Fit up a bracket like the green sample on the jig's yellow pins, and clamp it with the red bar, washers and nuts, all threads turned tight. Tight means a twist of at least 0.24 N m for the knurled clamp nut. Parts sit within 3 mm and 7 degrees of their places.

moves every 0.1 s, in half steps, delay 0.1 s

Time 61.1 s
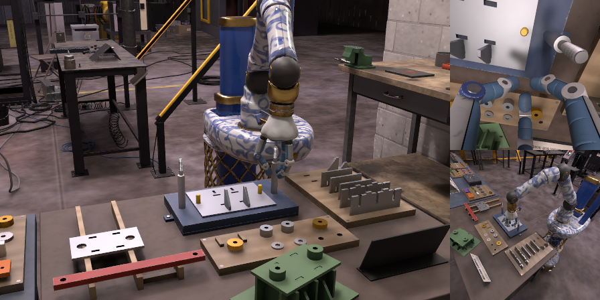C519 R535607534496600499600504497016t500483646i513508645m486508645e535509608

R595502557499550497500
R590502565501550498500
R587502573501550498500
R583502576499548497500
R579502581500548496500
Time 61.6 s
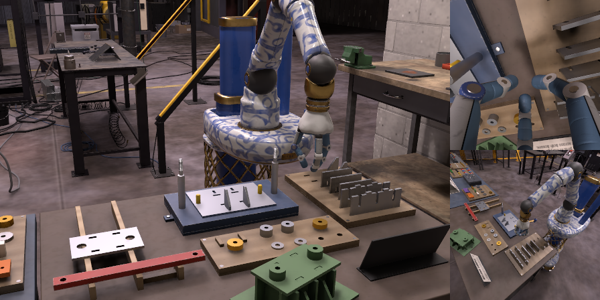C519 R560608550497600499588502453022t500481647i516509646m484509646e547503618

R574502583502548496500
R571502584501548498500
R568504587501546498500
R563510587502546496500
R558516580502546496500
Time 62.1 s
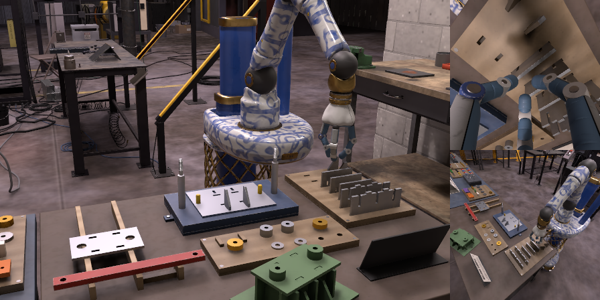C519 R580609572499600498561499420022t500481647i516509646m484509646e552498631

R541524554503538499500
R519528527503526499500
R505520509501514498500
hold
hold
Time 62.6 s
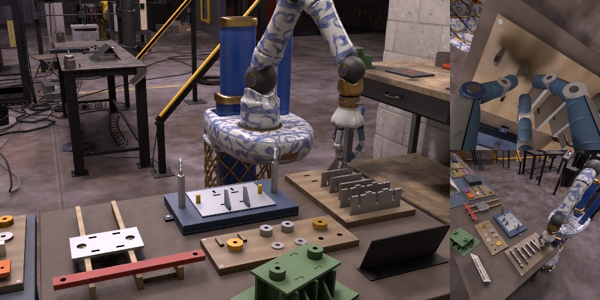C519 R589614584500600499535499406022t500481647i516509646m484509646e556497635

hold
R500512500500498500500
R500526500
R500540500502498501500
R500544500t500503500i498499500m502499500
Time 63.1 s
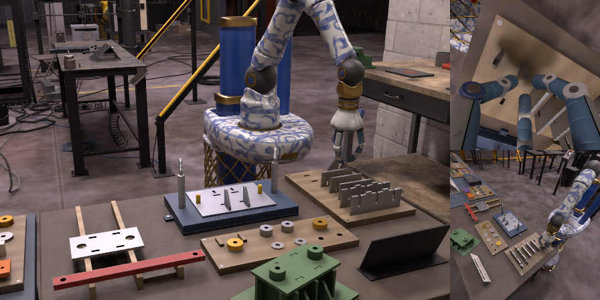C519 R589617584501600499535499406022t500481647i516509646m484509646e557498634

R500542500t500505500i496498500m504498500
R500534500t500505500
R498518499t500505500i496498500m504498500
Rt500505500i496497500m504498500
Rt500505500i496497500m504498500
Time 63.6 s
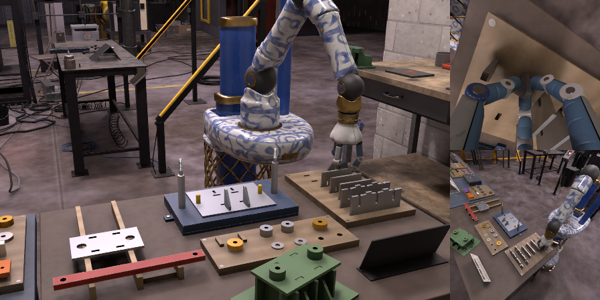C519 R589627584500600500536500407013t500486647i513507647m487508646e561502629

Rt500500499i500499500m504497500
Rm504497500
Rm505496500
Rt500503499i498499499m501498499
Rt500509496i490495495m507495495
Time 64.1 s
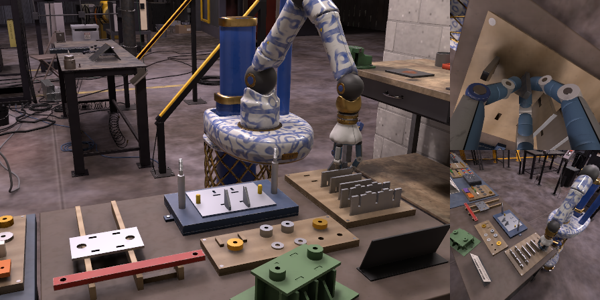C519 R589626584500600500536500407009t500486647i512507647m492506647e561502629

Rt500515493i484491490m513492490
Rt500517491i482488488m517489487
R500498500i487489491m515489489
R500486500m514488489
R498472499498504499500i489490492
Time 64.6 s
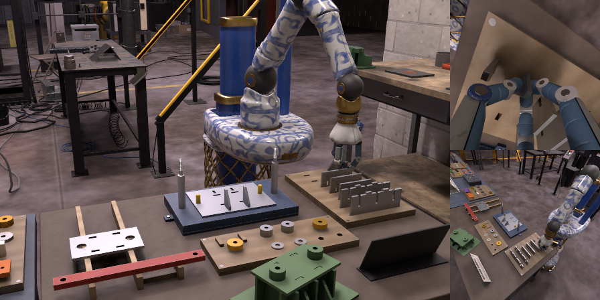C519 R589626584500600500536500407002t500488646i506505644m495505645e561502629

R484464496500514500500t500515492
R466462493500524500500
R440470488501534498500
R420480484501538498500i489489492m513488490
R409488479502538501500
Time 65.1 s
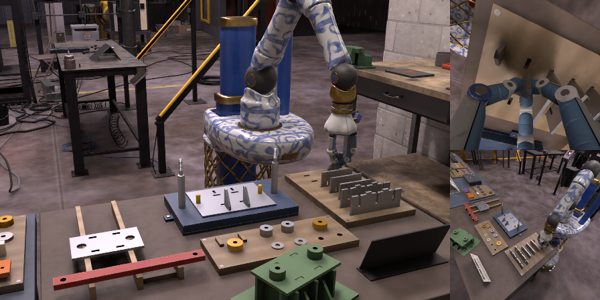C519 R582618583501600500521499402002t500488646i506505645m495505645e555498633

R403492477502538501500
R403494479502540501500
R403496479502540501500i485490490m515490489
R404496475502538501500
R403494473502538501500
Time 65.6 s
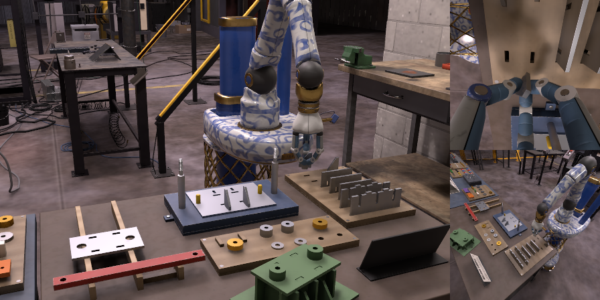C519 R557616577502600501485501401002t500488646i506505645m495505645e547496633

R406494472502538501500
R408496471502538501500
R407496468499538502500
R406494465499540502500
R409494464502540501500
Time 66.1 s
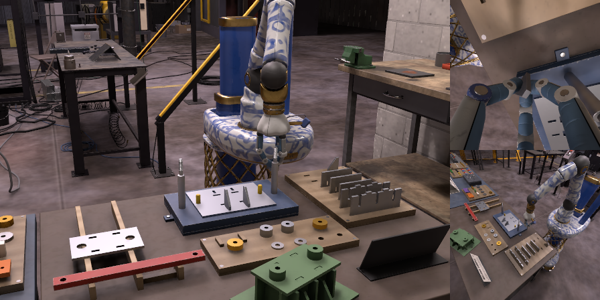C519 R532615569503600501452503412002t500488646i506505645m495505645e541497627

R410496461502538501500e488522456
R411496459501538503500
R414494456501538503500
R414494451500538500500
R417498448500538500500
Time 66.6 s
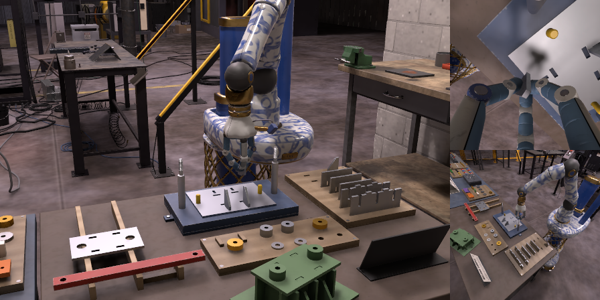C519 R509614559503600502424504435002t500488646i506505645m495505645e537503615

R429508453501538503500
R444520462501536503500
R469528476500526500500
R487528490498516499500
R496518498
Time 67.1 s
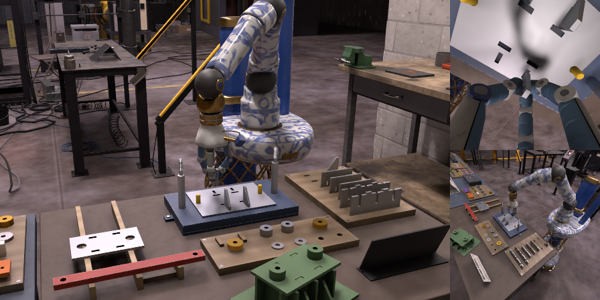C519 R492617548504600503408505461002t500488646i506505645m495505645e531513603

R499506502499502502500
hold
hold
R500500500498498499500
R500504500496498498500
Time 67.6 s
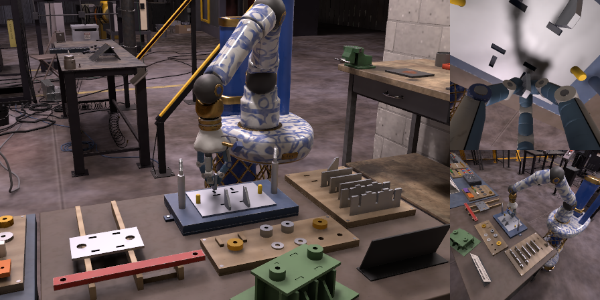C519 R492619547504600502407504465002t500488646i506505645m495505645e531514602

R501506503493496497500
R501508503493496495500
R500508500495498496500
R500510500
R502510501
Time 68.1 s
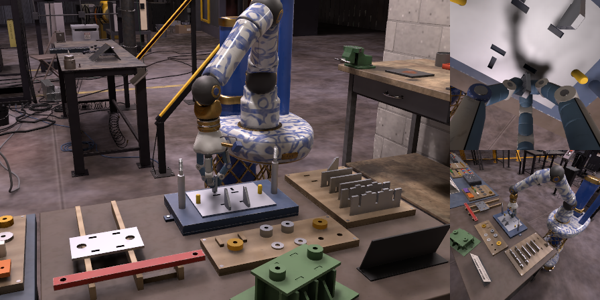C519 R492621547506600498408505462002t500488646i506505645m495505645e529514603

R500506500
R500502500
hold
hold
Rt500508496i493495495m508495495
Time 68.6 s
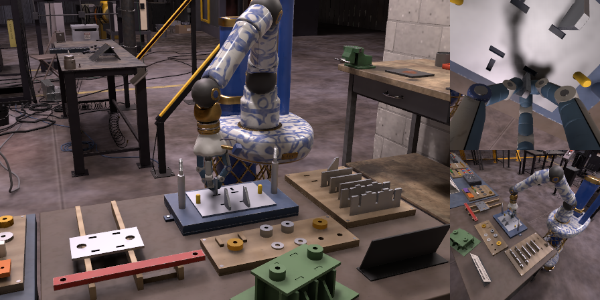C519 R492623547507600498408505462002t500488646i506505645m495505645e528514602

R500498500t500499500i499500500m501500500
Ri501500500m499500500
R500496500t500499500i501501500m499501500
R500486500t500499499i502501499m498501499
R500476500t500498499i502501499m498501499
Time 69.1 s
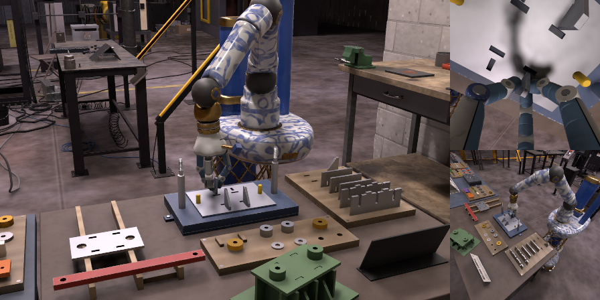C519 R492622547507600498408505462006t500486647i507506645m493506646e528514602

R500466500t500493499i507503500m492503500
R500460500i508503501m492503501
R499464502t500496501i507503502m493503502
R499472502i505501502m496502501
R500484500i503501501
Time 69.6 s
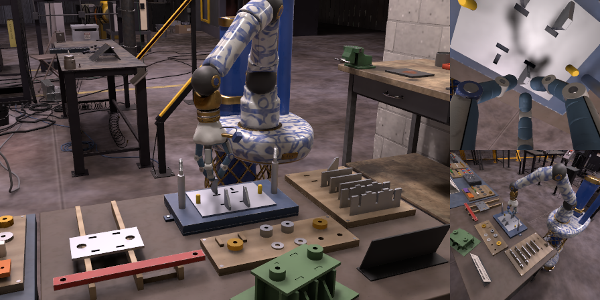C519 R492614548507600498408505462021t500479646i514509645m485509646e529510606

Rt500501500
Rm499500500
hold
R500498500
R502488501500494500500
R508476506499486502500t500501500
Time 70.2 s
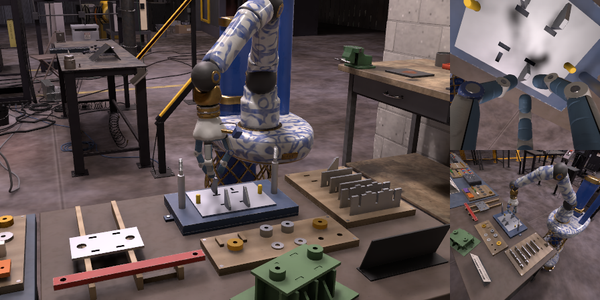C519 R492612548507600498408505462024t500480647i517510646m483510647e529510606

R527474524499476502500i499499500m501500500
R550478542497468501500
R568488556499462502500
R576496562499460502500
R583502561499460502500
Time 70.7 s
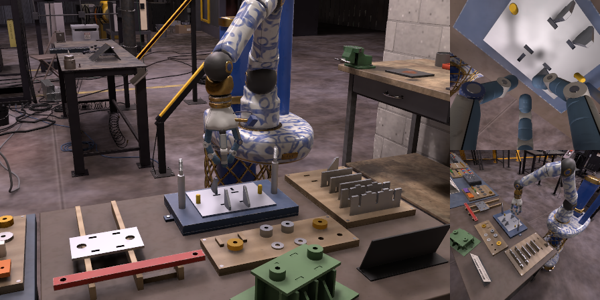C519 R501607555505600498419503442022t500481647i517509646m484510647e533502617

R587502558499460502500
R589502552501460503500
R590502550501460503500
R591502547502460501500
R592500545500460500500
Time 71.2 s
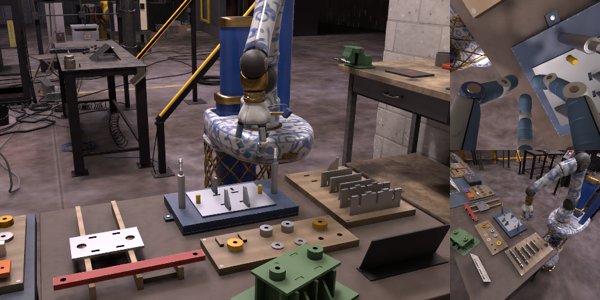C519 R524608570503600498445500416022t500481647i516509646m484510646e537494633

R593500543500462500500
R595502542502462501500
R596502540502460501500
R596502535501460503500
R596502535500460500500
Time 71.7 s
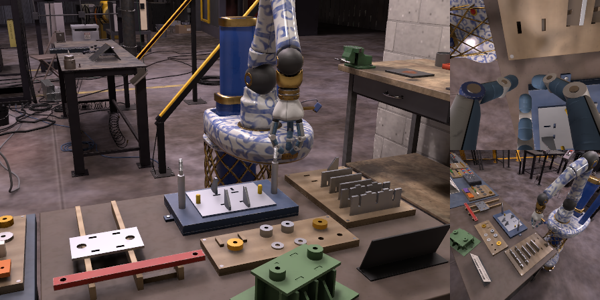C519 R548608582502600499478499402022t500481647i516509646m484510646e539491642

R598502534500460500500
R599502532500460500500
R597504532502460501500
R588512528502462501500
R572520524502464501500
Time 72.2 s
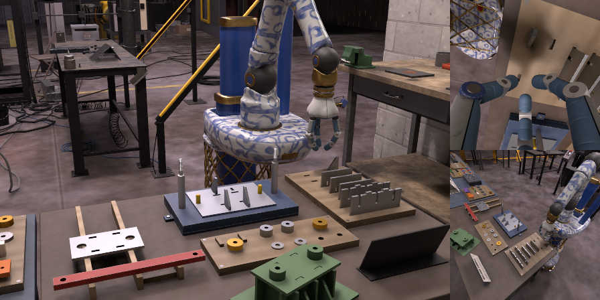C519 R574609591500600499515499401022t500481647i516509646m484510646e545492644

R546526515500472500500
R521526507501482498500
R506516502501490498500
hold
R500500500
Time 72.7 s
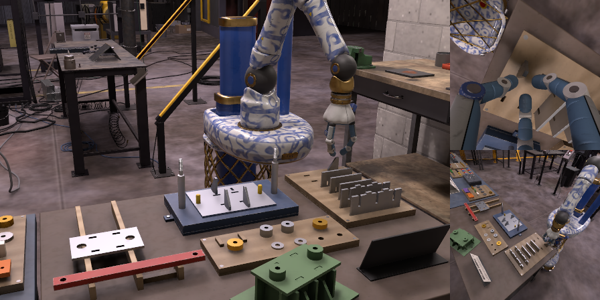C519 R585615595500600500536500407022t500481647i516509646m484510646e551494641

hold
R500502500
R498512499
R498526499
R500538500
R499544502t500503500i498499500m502498500
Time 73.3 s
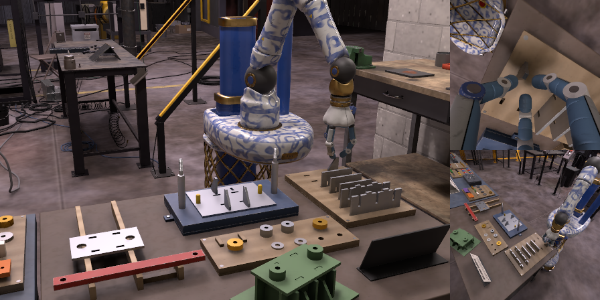C519 R585617594500600500536500407022t500481647i516509646m484510646e553495639

R499542502t500505500i496498500m504497500e526514480
R500534500t500505500e521512485
R501518498t500505500i496498500m504497500e510508491
Rt500505500i496498500m504497500e501502498
Rt500503500i496498500m504497500
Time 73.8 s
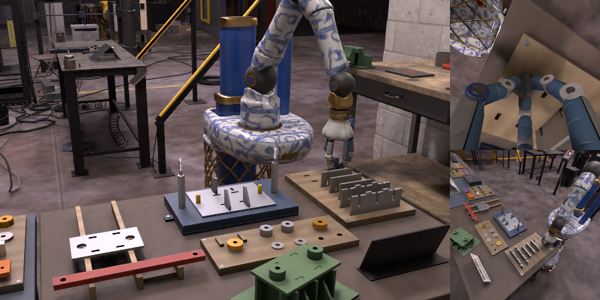C519 R585627595500600500536500407013t500486647i513507647m487507647e558498634

Rt500500499i496497500m500500499
Ri495497499m499500499
Rt500500499i495496499
Ri499499499m500499500
Rt500507497i494495496m507496497
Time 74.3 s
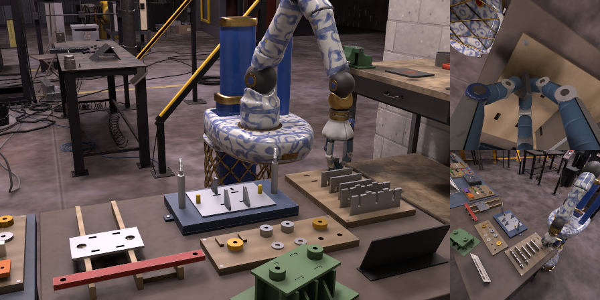C519 R585627595500600500536500407009t500486647i508505647m489507646e558498634

Rt500513494i488492492m514492492
Rt500517491i483489488m518490488
R500498500i485489489m514491491
R500486500m514491490
R498472499501504498500
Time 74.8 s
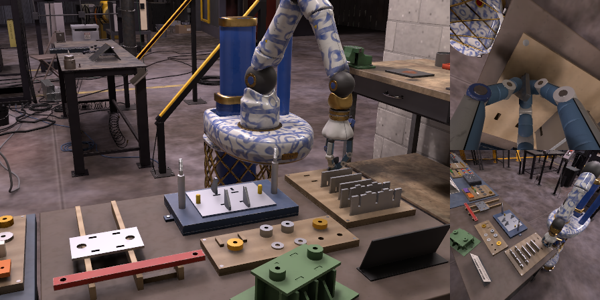C519 R585627595500600500536500407002t500488646i505505645m494505644e558498634

R487462499501514498500i486489490
R474460496500526500500
R450470490500534500500
R428482485500538500500
R418490479503538499500
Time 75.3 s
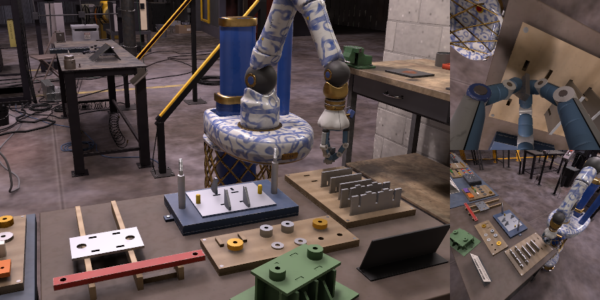C519 R579618593501600500521499402002t500488646i505505645m494505644e551494639

R417494476502538501500i487488490
R419496471502538501500
R418496468502540501500
R419494464500540500500
R421494461500538500500
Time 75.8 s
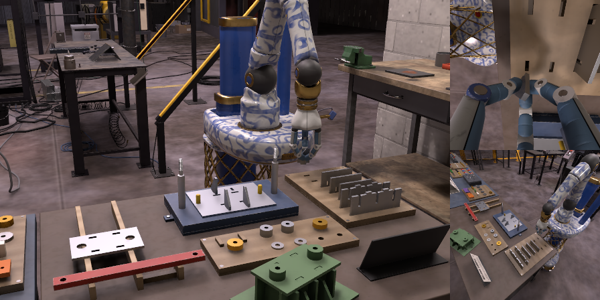C519 R558617587502600501485501401002t500488646i505504645m494505644e544493638

R424496460501538503500
R424496458501538503500
R423494455502540501500
R424494453500540500500t499516491i488488490
R425496451502538501500
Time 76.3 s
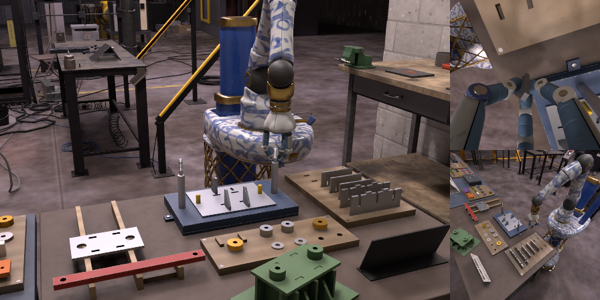C519 R537615575503600501452503413002t500488646i505504645m494505644e541495632

R427496452501538503500
R427494450499538502500
R428494449500538500500
R428496449502538501500
R430500449502540501500
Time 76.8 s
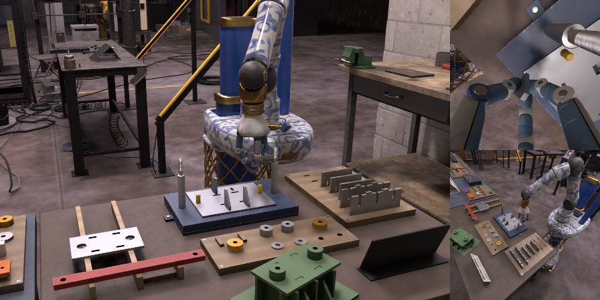C519 R518614562503600502424504435002t500488646i505504645m494505644e538500620

R442510457499538502500i489487491
R454520466499534502500e497532455
R472526480499526502500
R489526491500516500500
R496516498
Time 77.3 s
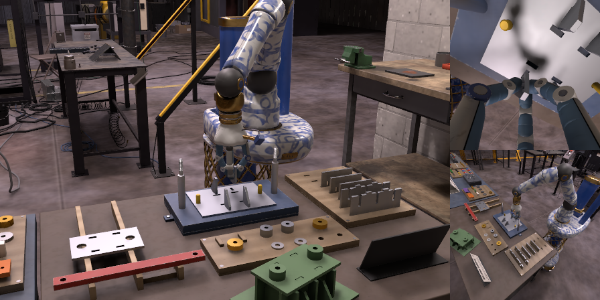C519 R505617552504600503408504462002t500488646i506504645m494505644e537509608

R500506500499502502500
hold
hold
hold
R500502500498502499500
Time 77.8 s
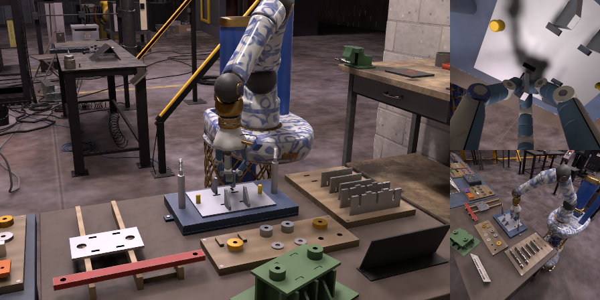C519 R504620552503600502406504465002t500488646i506504645m494505644e537510607

R500506500498506499500t499516491i490487491m513490490
R500508500500506500500
R501510498500504500500
R501510498
R500508500
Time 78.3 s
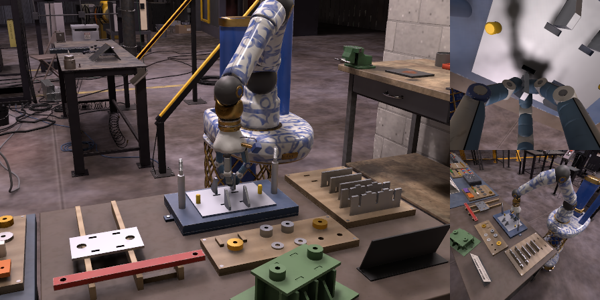C519 R504622552503600502405504468002t500488646i506504645m494504644e537510606

R500504500
hold
R500500500
Rt499516491i491488492m513489490
Rt499512494i492492495m510491493
Rt500504498i497497498m503497498
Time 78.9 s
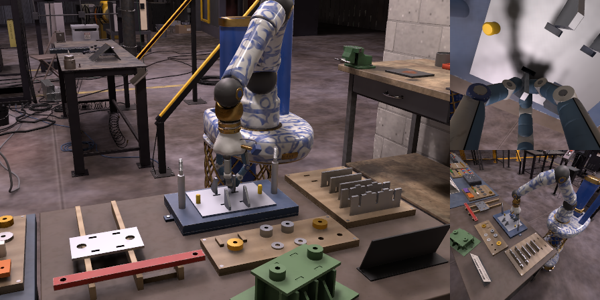C519 R504623552503600502405504468002t500488646i506504645m494504644e537511605

R500498500t500499500i501500500m499500500
R500496500t500499500i501501500m499501500
R500494500t500499500i502501500m498501500
R500488500t500499499
R500478500t500495499i507503500m495503500
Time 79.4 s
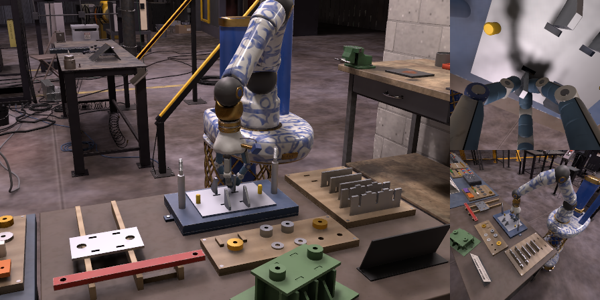C519 R504622552503600502405504468007t500485647i508505646m492506645e537511606

R500466500t500493499i509505500m492504501
R500460500t500495500
R500464500t500499501i505503501m494502502
R499474502
R499484502t500501500
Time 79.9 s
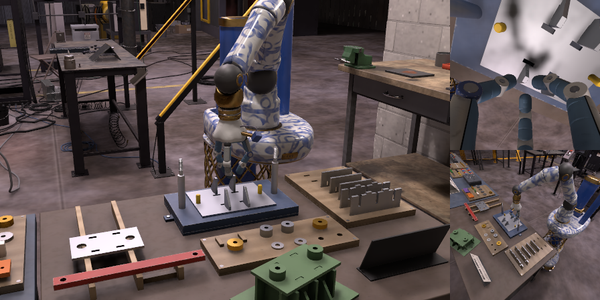C519 R504614552503600501405504468023t500479647i516510646m484510646e537507609

R500494500
hold
hold
R503482499500492500500
R507464494500482500500t500502500i499499500m501499500
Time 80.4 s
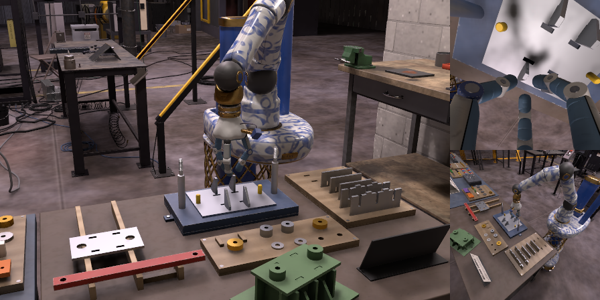C519 R504612552503600502405504468023t500480646i517510647m483510646e537507610

R527448477498466499500t500503499i495497498m504498498
R551444456498452499500t500502500i499499500m501499500
R572462441497448501500t500503499i495497498m505497498
R587486437497450501500t500508497i490494495m510494495
R599500444498450499500t500500501i501501501m499501501
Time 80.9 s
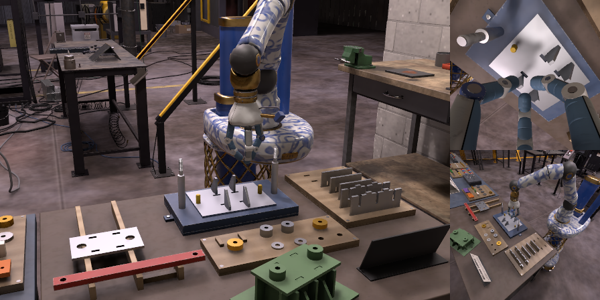C519 R516601542502600501423502436016t500483646i513508646m486508645e539505613

R605502455498450499500i504502502
R611502468498450499500t500495502
R615502478498450499500
R615502489498450499500
R614502496498450499500
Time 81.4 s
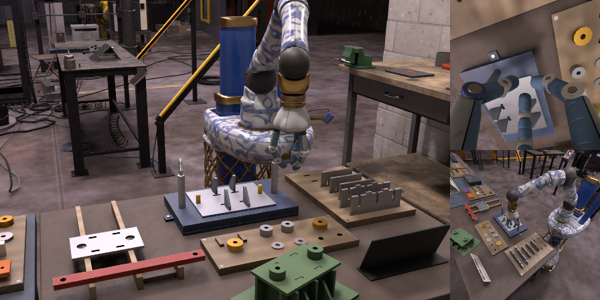C519 R545601533502600501459502409019t500482647i515509647m485509647e547510609

R614502502498452499500
R616500507498452499500
R616500513498454499500
R615502515498454499500
R610514517499452502500
